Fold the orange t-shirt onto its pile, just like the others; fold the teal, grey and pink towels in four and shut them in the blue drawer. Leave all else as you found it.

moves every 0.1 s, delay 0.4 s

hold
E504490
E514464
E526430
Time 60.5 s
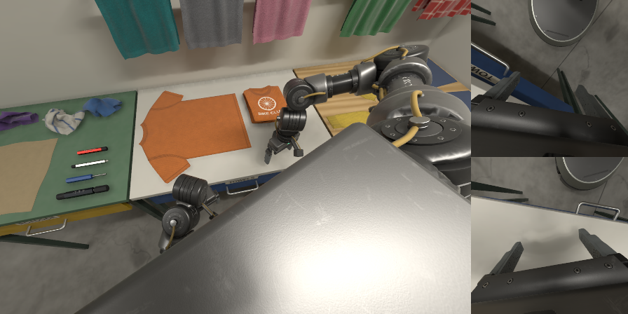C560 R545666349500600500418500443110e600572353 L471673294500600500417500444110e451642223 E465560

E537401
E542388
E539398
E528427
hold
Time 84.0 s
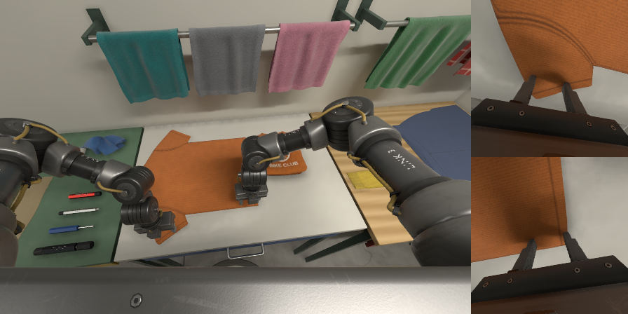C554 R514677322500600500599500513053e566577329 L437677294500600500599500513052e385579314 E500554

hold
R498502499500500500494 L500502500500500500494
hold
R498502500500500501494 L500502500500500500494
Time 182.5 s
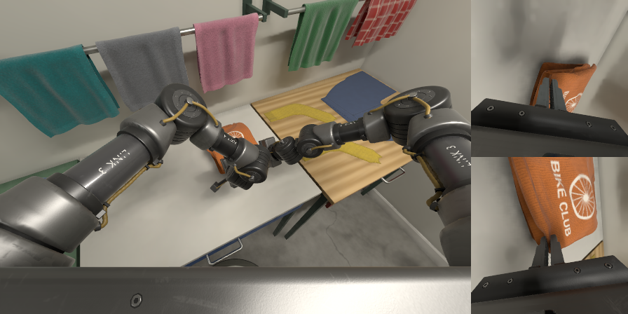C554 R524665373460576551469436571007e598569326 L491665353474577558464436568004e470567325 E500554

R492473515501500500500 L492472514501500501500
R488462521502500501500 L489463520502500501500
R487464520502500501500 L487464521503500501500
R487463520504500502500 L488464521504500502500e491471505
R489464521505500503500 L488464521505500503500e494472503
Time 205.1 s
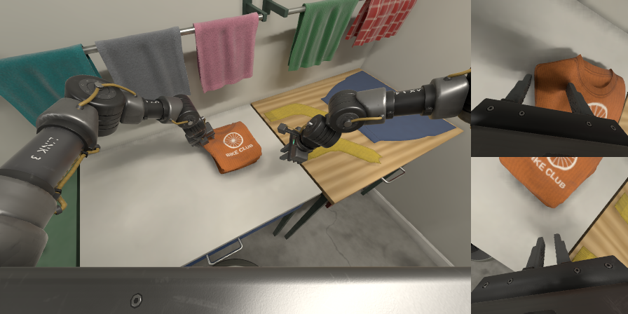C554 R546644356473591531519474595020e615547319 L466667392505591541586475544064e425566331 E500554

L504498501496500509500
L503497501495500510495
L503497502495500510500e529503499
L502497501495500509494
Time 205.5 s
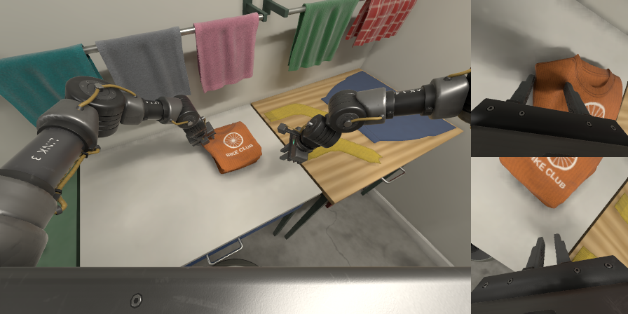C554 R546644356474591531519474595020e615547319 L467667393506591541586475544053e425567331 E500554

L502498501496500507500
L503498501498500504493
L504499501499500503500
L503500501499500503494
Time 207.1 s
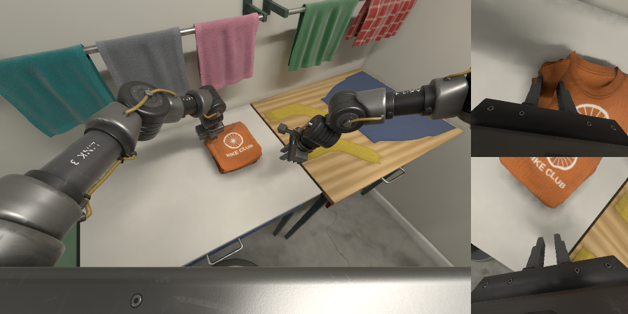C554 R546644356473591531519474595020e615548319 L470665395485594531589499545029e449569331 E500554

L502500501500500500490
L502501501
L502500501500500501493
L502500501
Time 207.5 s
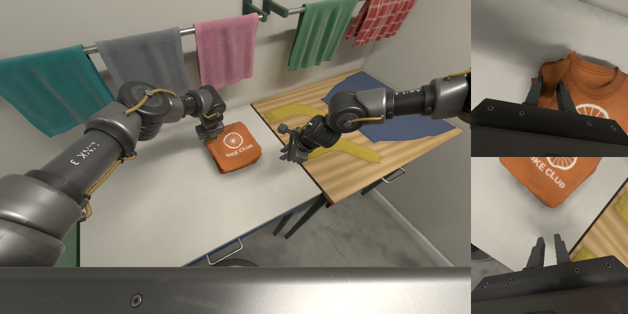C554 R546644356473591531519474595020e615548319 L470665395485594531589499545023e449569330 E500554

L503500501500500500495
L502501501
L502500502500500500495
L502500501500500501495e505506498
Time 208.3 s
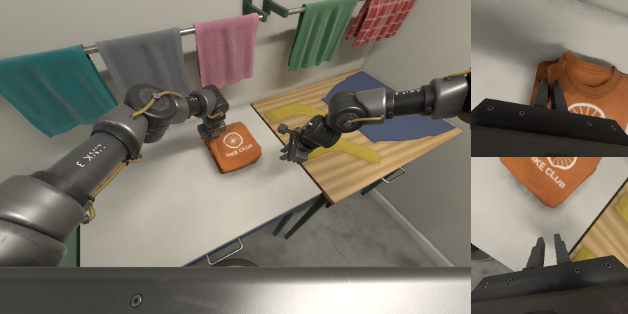C554 R546644356473591531519474595020e615548319 L472665396485594531589500545008e452570330 E500554

L500501500500500499500
L500501500503500494500
L500501501506500488500
L500499501508500483500
L500499501508500482500
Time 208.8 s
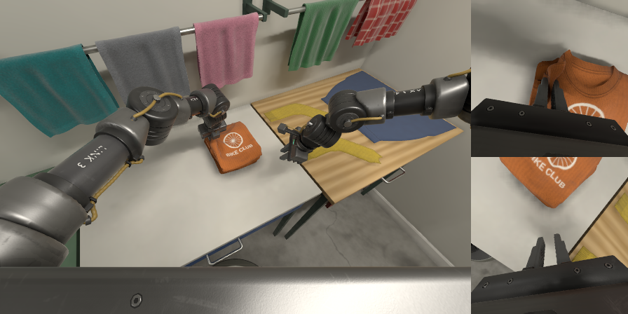C554 R546644356473591531519474595020e615547319 L472665396484594531589500545008e453571329 E500554

L501498501509500482500
L501498501509500483500
L502497501509500483500
L501498500508500483500
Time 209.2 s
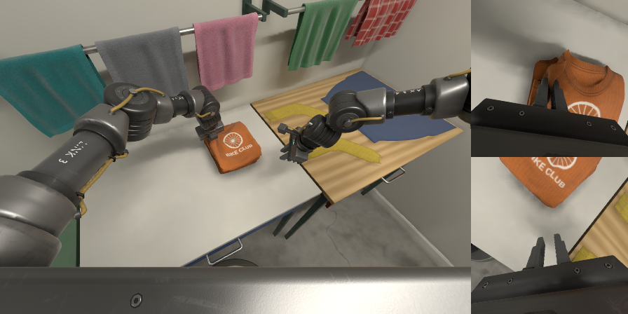C554 R546644356473591531519474595020e615547319 L472665396496593537588486545008e439570331 E500554

L500499500508500483500
L499499500509500483500
L500499500509500483500
L501498500509500483500
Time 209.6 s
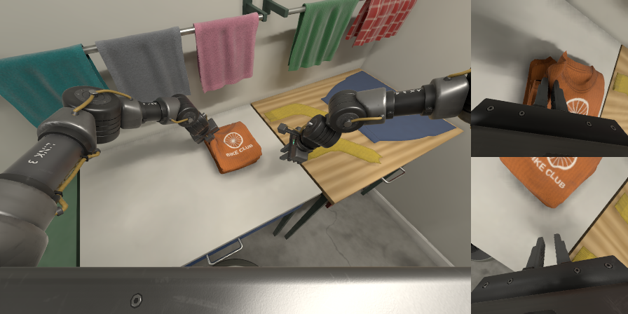C554 R546644356473591531519474595020e615547319 L473664396516587547582462542008e420571330 E500554

L502498501509501484500
L501498500509501484500
L500498500509500484500
L499498500508500484500
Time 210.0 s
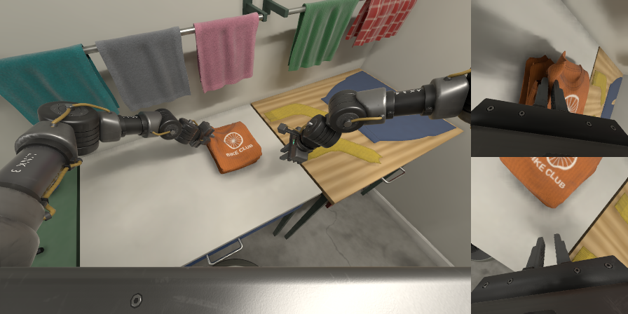C554 R546644356473591531519474595020e615547319 L473664396535575556571440537008e406578325 E500554

L500499500505500489500
L500499500503500495500
hold
hold
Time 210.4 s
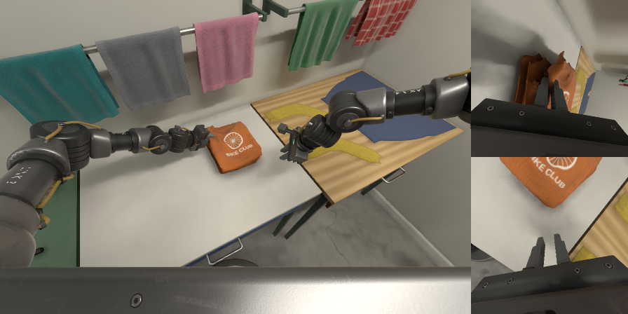C554 R546644356473591531519474595020e615547319 L473663396550559564556422528008e399586319 E500554

L500500500
hold
hold
hold
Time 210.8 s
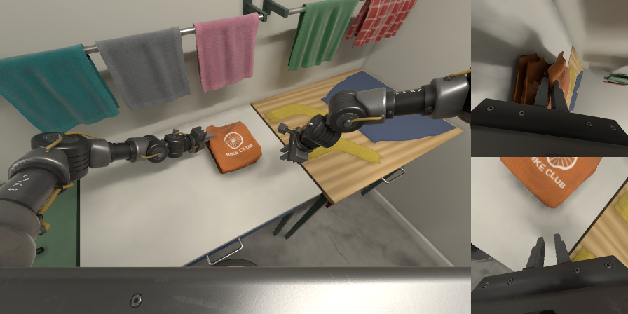C554 R546644356473591531519474595020e615547319 L473663396555550567548416524008e397590316 E500554

hold
hold
hold
hold
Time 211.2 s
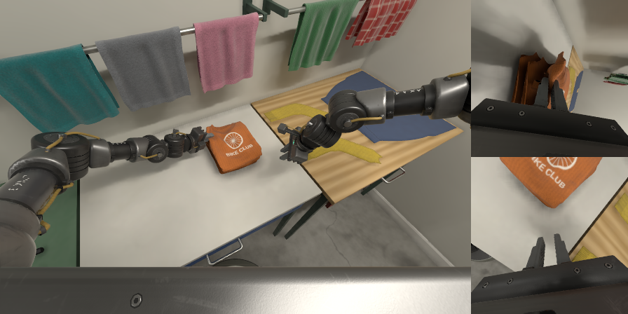C554 R546644356473591531519474595020e615547319 L473663396555551567548416524008e397590316 E500554

L499501498502500495500
L498502497505500491509
L497502496504500492500
L499499498502500496510
L500497500501500499503
L501498500500500500500
L501498501
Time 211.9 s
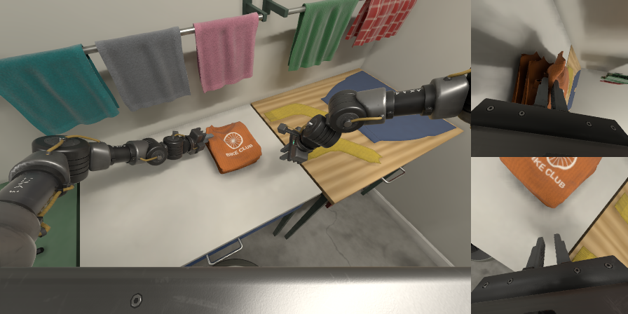C554 R546644356473591531519474595020e615547319 L473663396557546568544413522008e396593314 E500554

L501497501500500500506
L499499499
L496500497
L491501494
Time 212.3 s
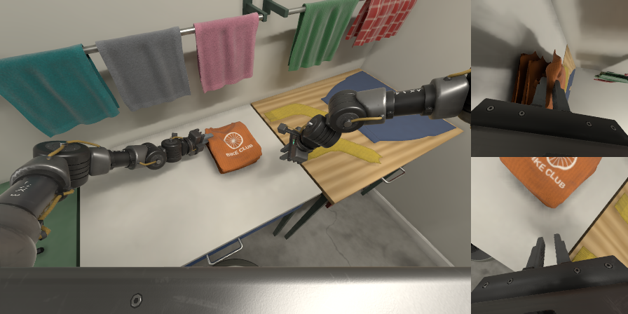C554 R546644356473591531519474595020e615547319 L473663395559542569540411520012e396594313 E500554

L488500492
L485501490
L484501490
L483501489
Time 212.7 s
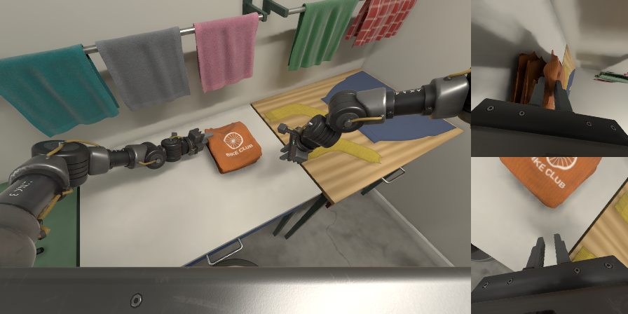C554 R546644356473591531519474595020e615547319 L473662395559542569540411520018e395594313 E500554

L484499489
L485499488499500502500
L486498487497500505500
L487495485497500507500
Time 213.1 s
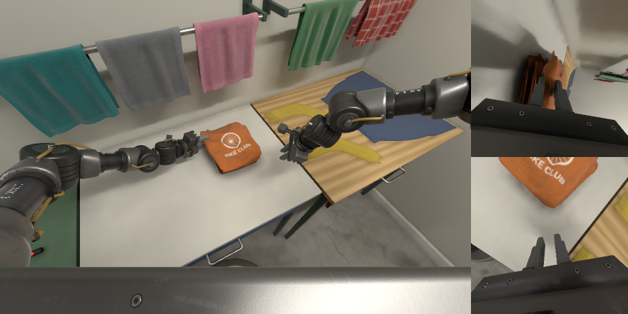C554 R546644356473591531519474595020e615547319 L467662392559543569541411520018e390594310 E500554

L487493482497500507500e483480497
L488491479497500506500
L488489478496500506500
L488488477496500506500
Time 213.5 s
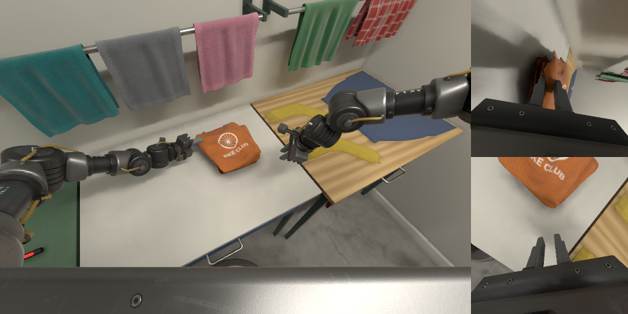C554 R546644356473591531519474595020e615547319 L462662388558544568542412521018e384591307 E500554

L489487478497500506500
L492492484498500504500
hold
hold
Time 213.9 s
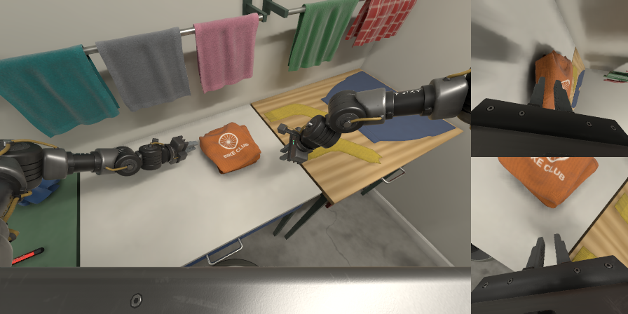C554 R546644356473591531519474595020e615548319 L456659379553553566551418526018e377584305 E500554

L501500501
hold
hold
hold
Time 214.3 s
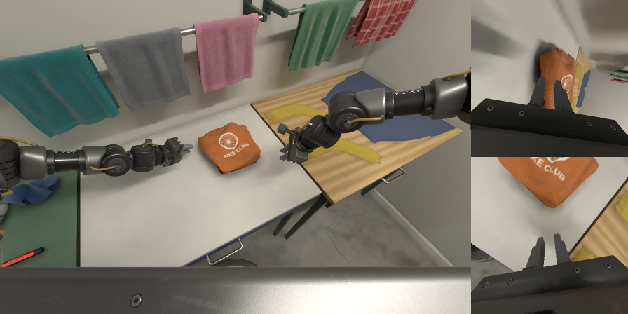C554 R546644356473591531519474595020e615548319 L453656373550558564555421528018e372579303 E500554

hold
hold
hold
hold
hold
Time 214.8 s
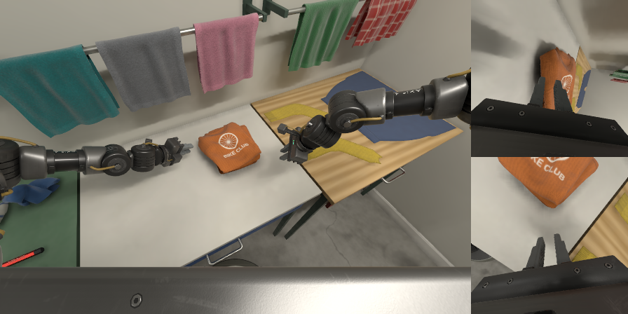C554 R546644356473591531519474595020e615548319 L453656373550558564555421528018e372579303 E500554

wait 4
L502500500500501500500 B500500501
R499500500 L503500499 B501500503
R497500501 L503500498 B503500506
R494500502499499500500 L504500497 B504500510
R493500503 L505500497500501500500 B505500512
R492500503500498500500 L508500497500502500500 B506500515
R493500501 L511500496500503500500 B507500516
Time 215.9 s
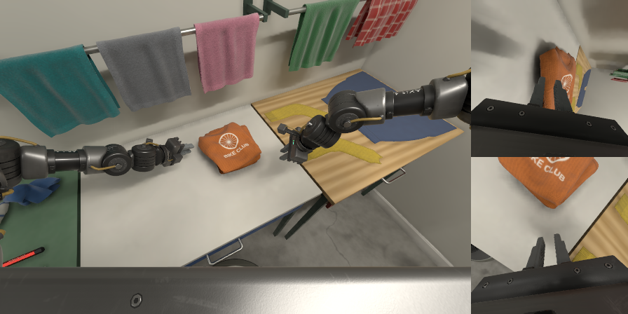C554 R545644356473591531519474595020e615548319 L453656373551558564555421528018e372579303 E500554

R494500501 L515500496500503500500 B507500519
R496500501500499500500 L518500496500503500500 B508500520
R496500502 L520500496500503500500e510500509 B509500522
R496500502500499500500 L521500496500504500500 B510500523
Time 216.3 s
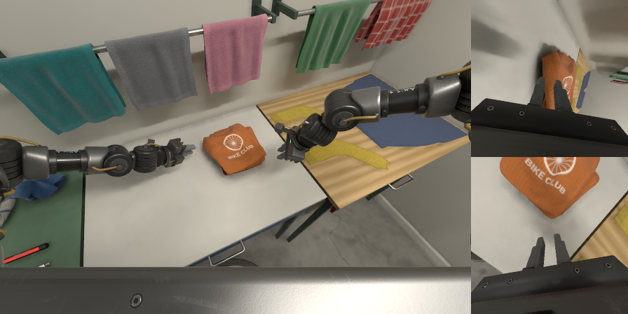C554 R543644357473592530518475595020e613548320 L456656372551558563556421527018e373580303 E500554

R496500502 L522500496500504500500 B510500525
R496500500500499500500 L523500494500505500500 B510500525
R497499500 L524500494500505500500 B510500525
L526499494500505500500 B510500525
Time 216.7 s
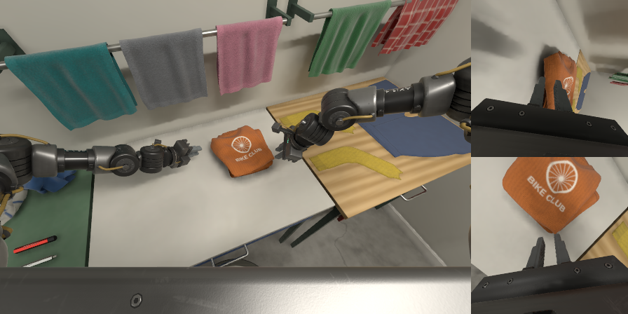C554 R541644358472591529516474595020e612548320 L463656370554558561557421524018e376581307 E500554

L526500494500505500500 B510500525
R501500500 L526500494500505500500 B509500524
R502500499 L525500494500505500500e516500511 B509500522
R503500499 L524499495500505500500 B509500520
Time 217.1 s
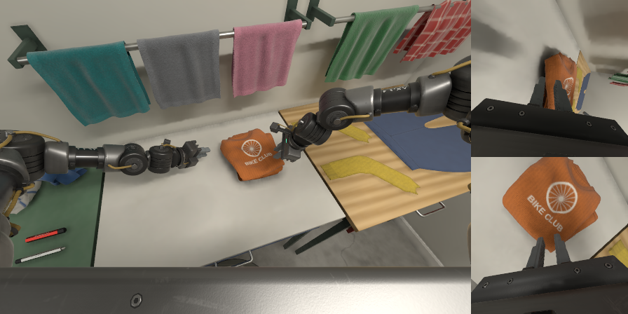C554 R540644358472592529515474595020e611548320 L472656368558558557558421520018e381582310 E500554

R504500498500501500500 L524499495500504500500 B508500518
R504500499 L522500495500504500500 B507500517
R504500498500501500500 L520500495500504500500 B506500515
R504499498500501500500 L516499495500504500500 B505500512
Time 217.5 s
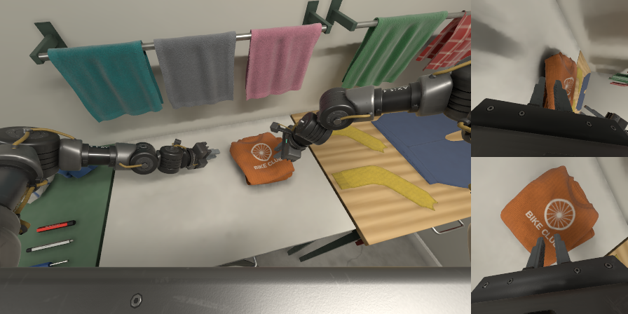C554 R540644357472592529515474595020e611548320 L483656366562558553560421516018e387583313 E500554

R505500498 L515499496500503500500 B503500509
R507500498500501500500 L513500498500502500500 B502500506
R507500497500502500500 L511500499500502500500 B501500503
R507499497 L509499499500502500500
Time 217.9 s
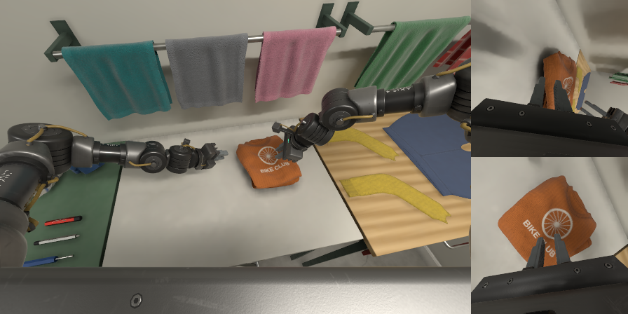C554 R542644357473592529516474595020e612548320 L491656364565558549561421513018e392583316 E500554

R506500498500501500500e503496498 L506499500
R504500499 L505500500500501500500
R502500499500501500500 L503500500
R501500499
